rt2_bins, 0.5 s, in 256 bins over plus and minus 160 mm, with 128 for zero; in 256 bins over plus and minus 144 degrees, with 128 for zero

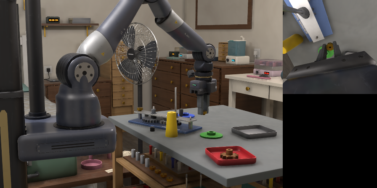R 555 105 80, 0 0 -100, 89 46 0, 23. Base. Camera -139 -1289 389, 30 94 -16, 95 -30 -1

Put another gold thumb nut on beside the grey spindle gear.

0 99 134 144 128 128 174 255 128 128 128
